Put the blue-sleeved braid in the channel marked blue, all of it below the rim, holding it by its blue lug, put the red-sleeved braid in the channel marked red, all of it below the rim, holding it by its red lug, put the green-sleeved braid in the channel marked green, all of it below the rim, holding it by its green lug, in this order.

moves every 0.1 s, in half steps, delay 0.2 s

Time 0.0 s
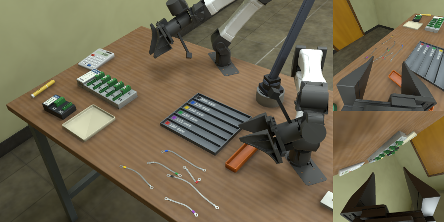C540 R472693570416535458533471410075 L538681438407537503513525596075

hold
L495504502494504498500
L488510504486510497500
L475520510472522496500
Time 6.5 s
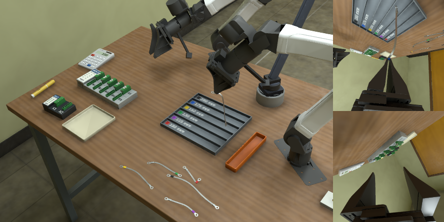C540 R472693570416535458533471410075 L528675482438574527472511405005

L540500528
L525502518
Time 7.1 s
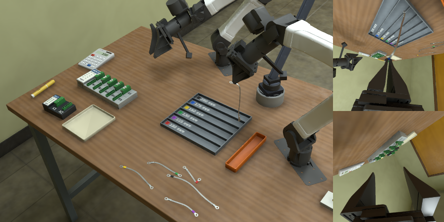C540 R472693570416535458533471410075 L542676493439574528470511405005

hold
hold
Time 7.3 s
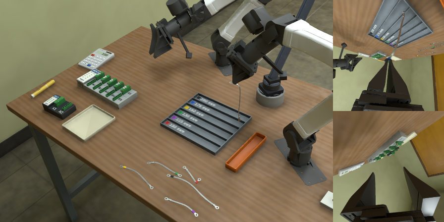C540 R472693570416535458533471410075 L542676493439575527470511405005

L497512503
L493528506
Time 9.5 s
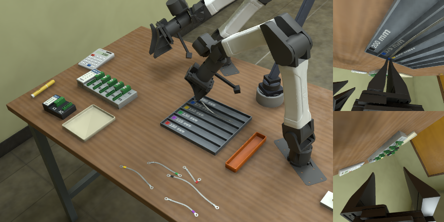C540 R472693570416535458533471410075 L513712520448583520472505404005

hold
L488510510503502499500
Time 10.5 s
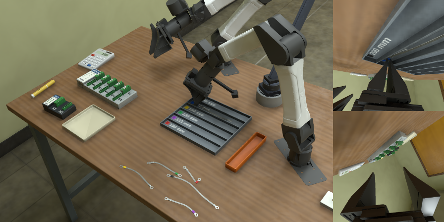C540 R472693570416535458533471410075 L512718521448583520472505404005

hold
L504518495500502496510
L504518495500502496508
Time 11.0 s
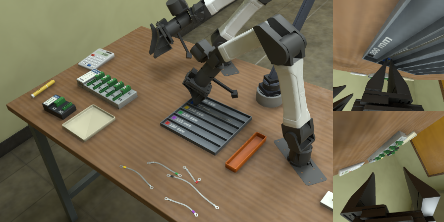C540 R472693570416535458533471410075 L512718521448583521471507404015

hold
L505518493
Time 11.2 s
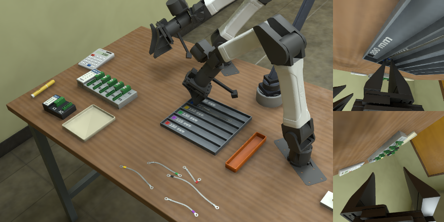C540 R472693570416535458533471410075 L512718521448583521471506404013

hold
hold
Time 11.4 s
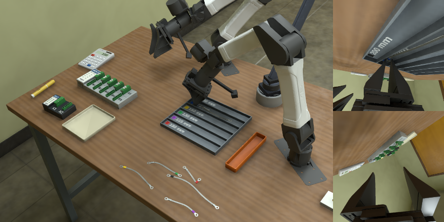C540 R472693570416535458533471410075 L512718521448583521471506404013

hold
hold
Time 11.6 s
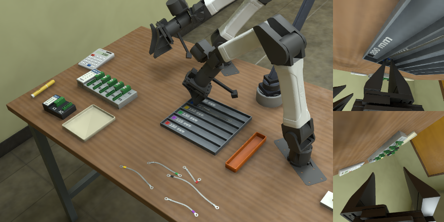C540 R472693570416535458533471410075 L512718521448583521471506404013

hold
hold
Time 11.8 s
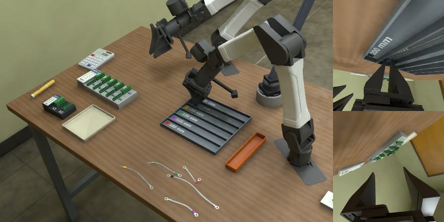C540 R472693570416535458533471410075 L512718521448583521471506404013

hold
hold
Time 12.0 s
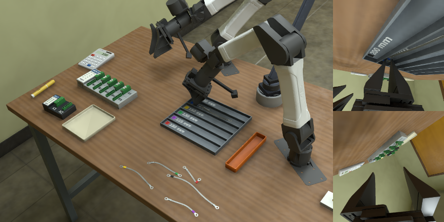C540 R472693570416535458533471410075 L512718521448583521471506404013

L505512493
L503488499499502497500
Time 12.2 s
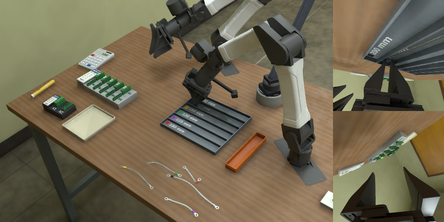C540 R472693570416535458533471410075 L512718521448583521471506404013

L501456498502498501500
L498424484501492503500
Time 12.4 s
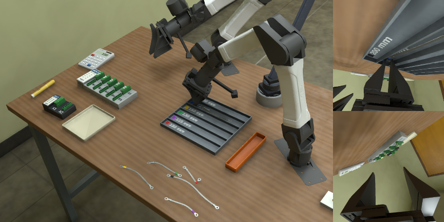C540 R472693570416535458533471410075 L512718521448583521471506404013

L493406463503482503500
L495424429503476503500
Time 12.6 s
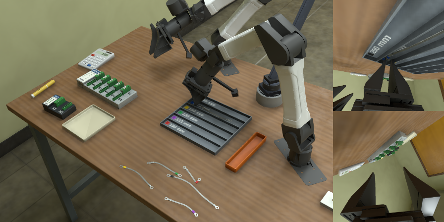C540 R472693570416535458533471410075 L512716520449584520472506404013

L498458400501472503500
L496486387499470502500
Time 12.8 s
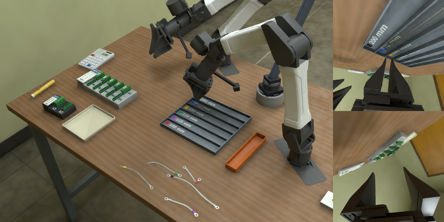C540 R472693570416535458533471410075 L512708516448584517478506403013

L494504386500470500505
L496512389501468498500
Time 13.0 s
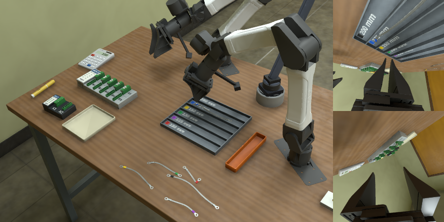C540 R472693570416535458533471410075 L511704506445583513486506401013

L497512390501468498500
L497508392503470499500
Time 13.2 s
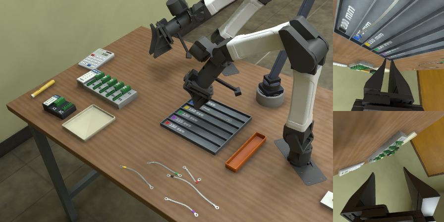C540 R472693570416535458533471410075 L511705496445583507496506400018

L496508393503470499500
L495508395503470499500
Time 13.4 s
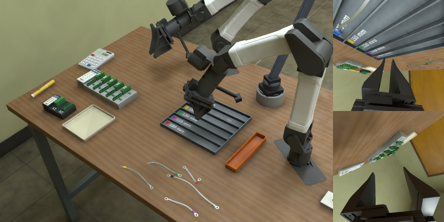C540 R472693570416535458533471410075 L510707485446584501507505400018

L495510395502470501500
L492510392502472501500
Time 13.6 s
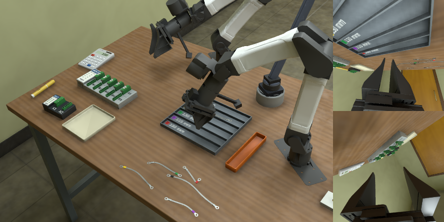C540 R472693570416535458533471410075 L510708474447585495517505402018

L493512390502472501500
L494518393503474499500
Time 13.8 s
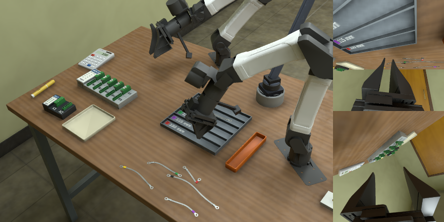C540 R472693570416535458533471410075 L509709463448585489528505404018

L495522395501476496500
L489512401500480500500
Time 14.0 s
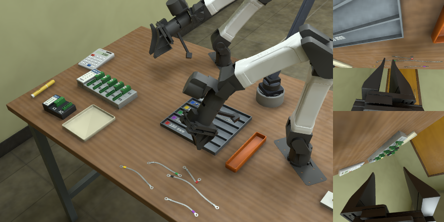C540 R472693570416535458533471410075 L508711452450585484538505407018

L484504414501486503500
L485500439501490503500
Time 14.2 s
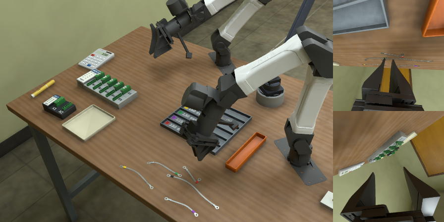C540 R472693570416535458533471410075 L508712442452585480545505411018

L487500461
L486498480
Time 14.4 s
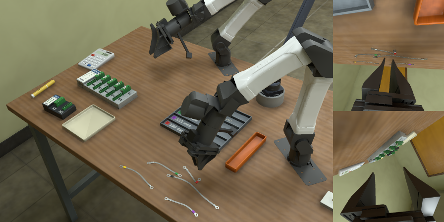C540 R472693570416535458533471410075 L507712434453585478550505413018

L487494491500500504500
hold
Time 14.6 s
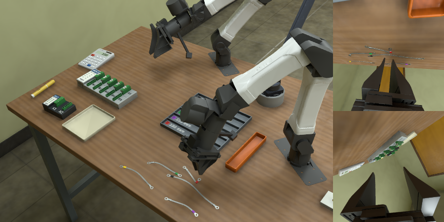C540 R472693570416535458533471410075 L507713431454586477551504414018

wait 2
L493512497501502503500
L496530494501502498500
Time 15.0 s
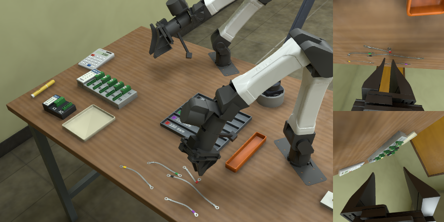C540 R472693570416535458533471410075 L507713431454586476551504414018

L497538492501502498500
L498538495
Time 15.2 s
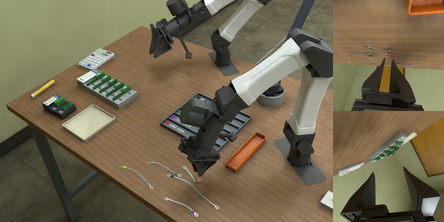C540 R472693570416535458533471410075 L507714430453585476551504414018

L500532496500502500500
L501530498
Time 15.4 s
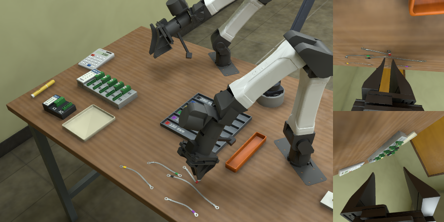C540 R472693570416535458533471410075 L506717430454585476551504414018

L503524499
L502520501
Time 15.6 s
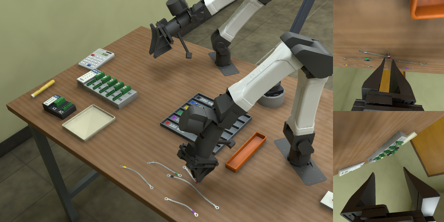C540 R472693570416535458533471410075 L506719429453585476551504414018

hold
L502514501501502498482
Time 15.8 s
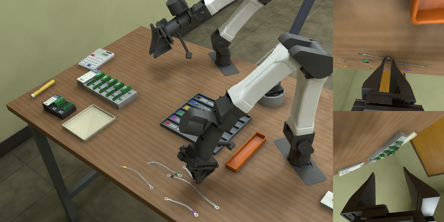C540 R472693570416535458533471410075 L506721429453585476551504414018

hold
hold
L502514501
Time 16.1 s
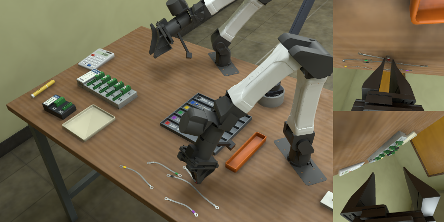C540 R472693570416535458533471410075 L506721429453585476551503414012

hold
hold
L496488505500500500500
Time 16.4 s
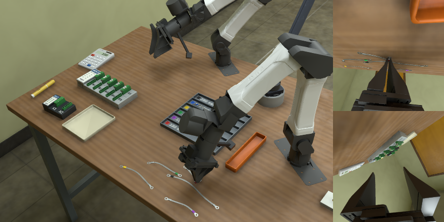C540 R472693570416535458533471410075 L506720429453585476551504414005

L489462511499498502500
L485430516499494504500
L481406523498492506500
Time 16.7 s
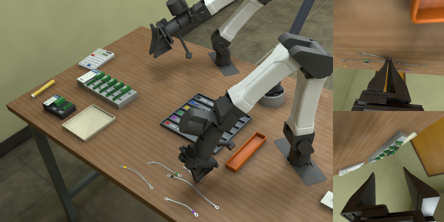C540 R472693570416535458533471410075 L506720430453585476551504414005

L480394531499482504500
L484400541501474498500
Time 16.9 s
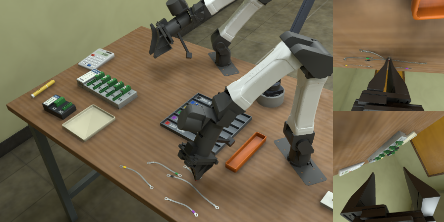C540 R472693570416535458533471410075 L506716431455586475552503415005

L491418563501466498500
L497444587499464497500
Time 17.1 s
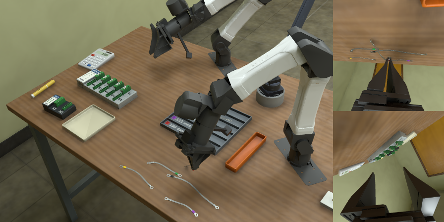C540 R472693570416535458533471410075 L504707434456586473556503417005

L502474606500462496500
L504494611498464495500
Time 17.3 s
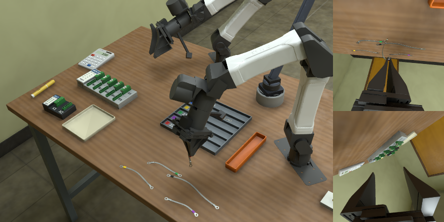C540 R472693570416535458533471410075 L502698439459586469565504424005

L505500609497466497500
L505500605496472499500
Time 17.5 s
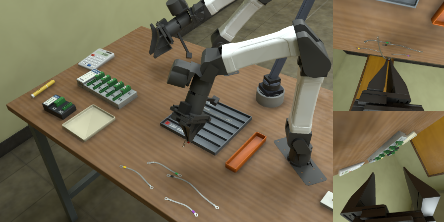C540 R472693570416535458533471410075 L502695450463586465573504432005

L503498591498480499500
L502500574498490499500
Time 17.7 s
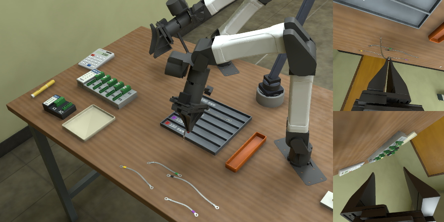C540 R472693570416535458533471410075 L503695461469587461581503441005

L501500552496496499500
L500502532
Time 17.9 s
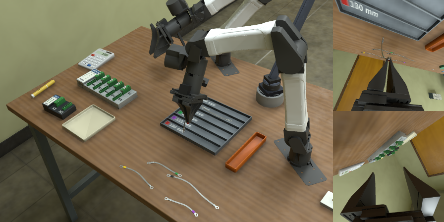C540 R472693570416535458533471410075 L503695470472587459585503447005

hold
L498500506
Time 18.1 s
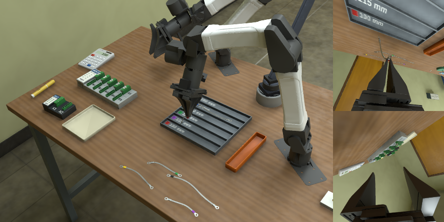C540 R472693570416535458533471410075 L504695476473587459586502449005

hold
hold
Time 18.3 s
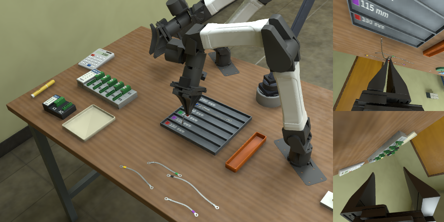C540 R472693570416535458533471410075 L504695478473587458586502449005

hold
hold
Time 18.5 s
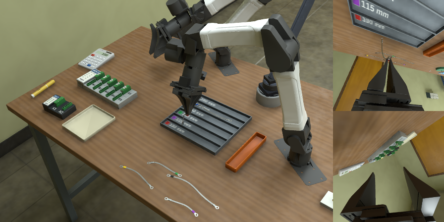C540 R472693570416535458533471410075 L504695478473587458586502449005

L501506496497498501500
L503514493499498504500
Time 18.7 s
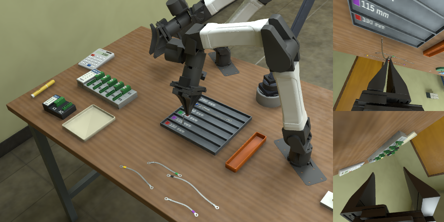C540 R472693570416535458533471410075 L504695478473587459586502449005

L509532487499500502500
L517542479
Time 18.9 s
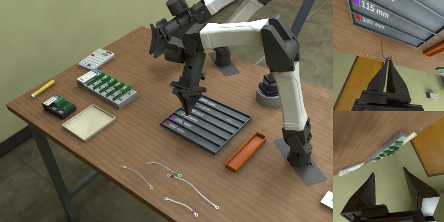C540 R472693570416535458533471410075 L503695478473587459586502449005

L523538473501500503500
L530532467503498503500
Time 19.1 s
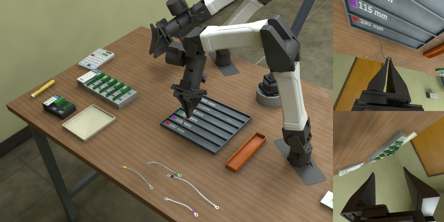C540 R472693570416535458533471410075 L504699477473587458586502449005

L536530467
L540532468504500501500
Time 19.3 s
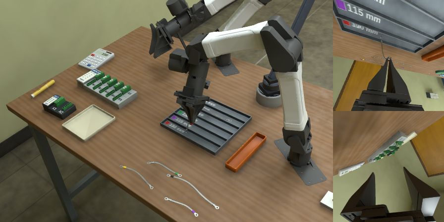C540 R472693570416535458533471410075 L507704475474587458586501449005

L540532468
L536528469
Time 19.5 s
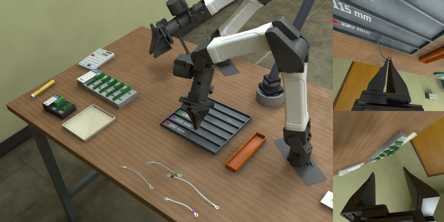C540 R472693570416535458533471410075 L510707471474587458586502450005

L526520476
L518510486
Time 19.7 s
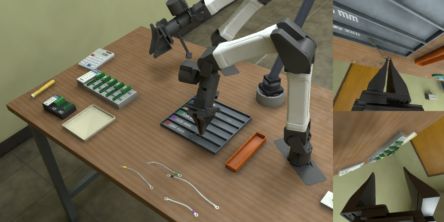C540 R472693570416535458533471410075 L514710468474587458586502450005

L509504493
hold
